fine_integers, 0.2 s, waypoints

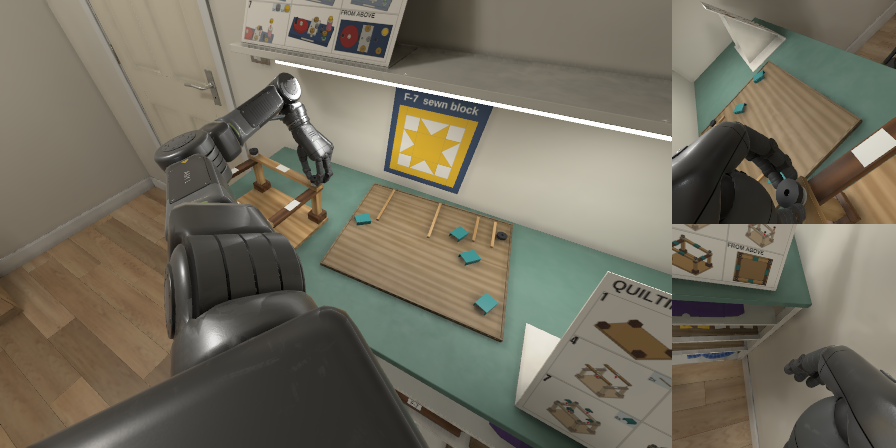R 277 -376 204, -25 4 -97, 95 -16 -26, 96, tips 15 -12 123, 21 106 124, 4 106 125, -13 107 122, -28 104 102. L 261 636 171, 1 0 -100, -37 93 -1, 21, tips 16 -27 124, 23 -62 125, 6 -63 125, -10 -43 56, -22 -42 51. Base. Head 62 46. Camera 27 73 618, 33 61 -72, 88 -47 0
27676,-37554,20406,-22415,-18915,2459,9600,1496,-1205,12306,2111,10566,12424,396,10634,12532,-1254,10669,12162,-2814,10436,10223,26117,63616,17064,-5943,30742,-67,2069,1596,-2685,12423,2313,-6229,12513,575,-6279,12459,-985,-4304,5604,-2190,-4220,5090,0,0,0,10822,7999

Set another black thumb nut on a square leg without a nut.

27741,-37602,20394,-22412,-18915,2458,9600,1492,-1200,12307,2112,10562,12425,393,10631,12533,-1256,10666,12164,-2816,10434,10224,26087,63750,17060,-4228,31028,-61,580,1480,-4078,12024,2290,-5551,12308,583,-5678,12285,-995,-4326,5600,-2124,-4141,5152,3,7,0,10825,7999
